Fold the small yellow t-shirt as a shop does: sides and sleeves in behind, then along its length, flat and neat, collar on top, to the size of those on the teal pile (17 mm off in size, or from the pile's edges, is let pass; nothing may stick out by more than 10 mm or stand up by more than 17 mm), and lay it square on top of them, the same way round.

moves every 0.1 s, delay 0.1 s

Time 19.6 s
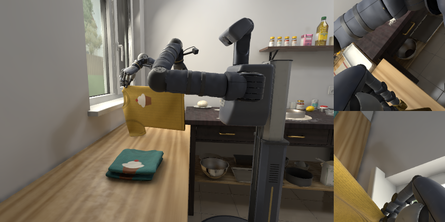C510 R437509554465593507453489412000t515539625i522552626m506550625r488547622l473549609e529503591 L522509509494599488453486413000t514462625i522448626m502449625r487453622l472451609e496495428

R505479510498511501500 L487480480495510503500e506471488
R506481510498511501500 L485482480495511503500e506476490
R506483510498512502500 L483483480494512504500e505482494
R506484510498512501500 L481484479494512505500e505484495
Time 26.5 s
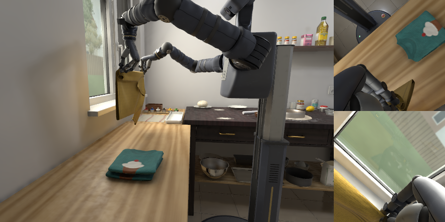C510 R461490570469592522407465512000t515539625i522552626m505549625r488547622l473549609e553479611 L448490474438578508422438510000t515460625i522448626m502450625r487453622l472451609e503444413

R488500502500500501500 L489501501500500504500
R486500502 L486501501501500504500
R483501502500500501500 L483501502501500505500
R481501502500500502500 L482501502501500506500
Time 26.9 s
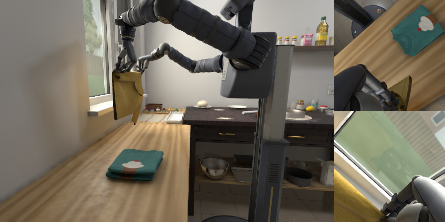C510 R456490571468592522407465512000t515539625i522552626m505549625r488547622l473549609e550479609 L443490475434575509426433510000t515460625i522448626m502450625r487453622l472451609e502445415

R481502503 L481502502501500506500e498500506
R481503502 L481503502501500505500
R482504502500500501500 L483504502500500504500
R484505502 L484506502500500503500
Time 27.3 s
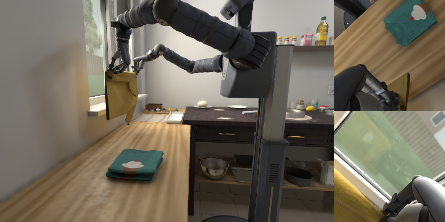C510 R447491572466592522408463512000t515539625i522552626m505549625r488547622l473549609e546480607 L434491476428569509431428509000t515460625i522448626m502450625r487453622l472451609e501446418

R485508502 L485508502
R487511502 L487511502500500502500
R490515501 L490515501
R493517501 L494517500
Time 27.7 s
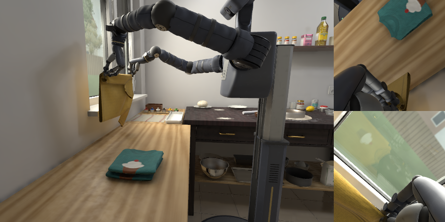C510 R441495573466592522408463512000t515539625i522552626m505549625r488547622l473549609e543482605 L428496477427567509433426509000t515460625i522448626m502450625r487453622l472451609e499450421

R500517500 L500517500
R507516499e507504505 L506517499e500502493
R513517499 L512516498500500499500
R516517498 L516516497
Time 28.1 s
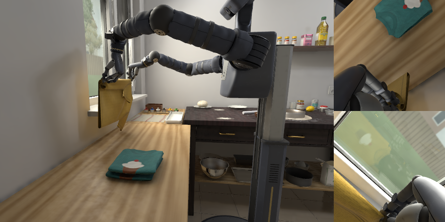C510 R441503573466591522408463512000t515539625i522552626m505549625r488547622l473549609e546485606 L429504477427567509433426509000t515460625i522448626m502450625r487453622l472451609e499452419

R517518497 L518518497500500498500
R518519498 L518519498
R518519498 L518519498500501497500
R520519498 L519519497500501497500
